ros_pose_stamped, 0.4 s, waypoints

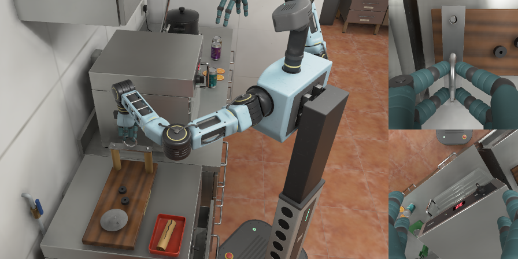R 349 -13 594, 0 0 -100, 0 100 0, 112, tips 19 -66 131, 19 66 131, -19 66 131, -19 -66 131. L 452 466 213, 0 0 -100, -57 82 0, 3, tips 18 9 130, 19 -11 130, -19 -11 130, -19 9 130. Base. Camera -480 1130 1178, 51 -58 -64, -74 -67 1
right_pose: {position: {x: 0.3489, y: -0.0135, z: 0.5939}, orientation: {x: -0.001, y: -1.000, z: 0.000, w: 0.001}}
right_gripper: {position: 0.1117}
right_thumb: {thumb_x: 0.0186, thumb_y: -0.0658, thumb_z: 0.1312}
right_index: {index_x: 0.0186, index_y: 0.0657, index_z: 0.1312}
right_middle: {middle_x: -0.0186, middle_y: 0.0657, middle_z: 0.1312}
right_ring: {ring_x: -0.0186, ring_y: -0.0657, ring_z: 0.1312}
left_pose: {position: {x: 0.4517, y: 0.4659, z: 0.2131}, orientation: {x: -0.298, y: 0.955, z: 0.001, w: 0.001}}
left_gripper: {position: 0.0031}
left_thumb: {thumb_x: 0.0184, thumb_y: 0.0087, thumb_z: 0.1300}
left_index: {index_x: 0.0186, index_y: -0.0105, index_z: 0.1304}
left_middle: {middle_x: -0.0186, middle_y: -0.0106, middle_z: 0.1302}
left_ring: {ring_x: -0.0186, ring_y: 0.0087, ring_z: 0.1299}
base: {forward: 0.0000, left: 0.0000, turn_left: 0.000}

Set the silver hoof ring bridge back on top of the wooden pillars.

right_pose: {position: {x: 0.3487, y: -0.0136, z: 0.5939}, orientation: {x: -0.001, y: -1.000, z: 0.000, w: 0.000}}
left_pose: {position: {x: 0.4513, y: 0.4656, z: 0.2107}, orientation: {x: -0.298, y: 0.955, z: 0.001, w: 0.002}}
left_gripper: {position: 0.0042}
left_thumb: {thumb_x: 0.0184, thumb_y: 0.0109, thumb_z: 0.1301}
left_index: {index_x: 0.0186, index_y: -0.0126, index_z: 0.1304}
left_middle: {middle_x: -0.0186, middle_y: -0.0127, middle_z: 0.1302}
left_ring: {ring_x: -0.0186, ring_y: 0.0110, ring_z: 0.1300}
base: {forward: -0.0002, left: 0.0000, turn_left: 0.000}
